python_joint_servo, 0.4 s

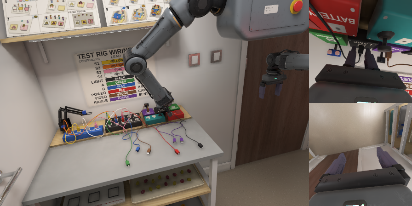R joints -46 -7 8 132 -10 -86 0, 175 -261 961, 0 0 -100, 0 100 0, 94. L joints 22 54 -90 87 34 -29 73, 444 341 874, 78 2 -62, -3 100 0, 28. Torso joints 721. Base. Camera -687 553 1431, 90 -13 -41, -19 -98 -10
right.servo_j([-0.795, -0.119, 0.132, 2.304, -0.174, -1.502, -0.004])
right.gripper.move(0.094)
left.servo_j([0.380, 0.934, -1.564, 1.510, 0.599, -0.513, 1.273])
left.gripper.move(0.028)
torso.move(0.721)
base.move(0.000, 0.000, 0.000)

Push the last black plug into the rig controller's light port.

right.servo_j([-0.794, -0.119, 0.133, 2.304, -0.174, -1.502, -0.004])
left.servo_j([0.362, 1.114, -1.538, 1.842, 0.475, -0.687, 1.280])
left.gripper.move(0.031)
